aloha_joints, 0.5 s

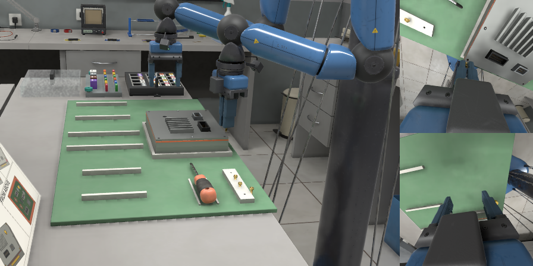R joints 4 -2 109 0 -107 86, 420 -243 968, 0 0 -100, -100 0 0, 71. L joints -22 -16 120 0 -105 37, 315 119 958, 0 0 -100, 26 -97 0, 8. Torso joints 832. Base. Camera 637 1238 1342, -21 -92 -34, -98 21 5
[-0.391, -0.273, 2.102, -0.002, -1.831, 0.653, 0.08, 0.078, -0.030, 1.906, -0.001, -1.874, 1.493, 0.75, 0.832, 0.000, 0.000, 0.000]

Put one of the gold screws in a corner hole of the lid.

[-0.398, -0.268, 2.093, 0.002, -1.825, 0.663, 0.00, 0.078, -0.030, 1.906, -0.001, -1.874, 1.492, 0.75, 0.832, 0.000, 0.000, 0.000]
